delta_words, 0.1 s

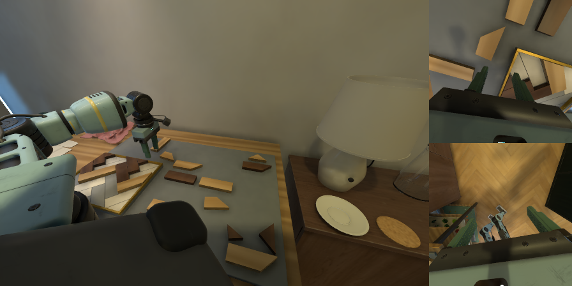R 364 299 -325, 1 100 0, 0 0 -100, 110. L -265 377 540, 0 100 -1, -20 -1 -98, 53. Base. Head 55 32. Camera 447, 0 53 85, 100 0 0

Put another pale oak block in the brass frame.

R right 0 L right 33 down 1 away 18 cw 8 B500500500 E499500
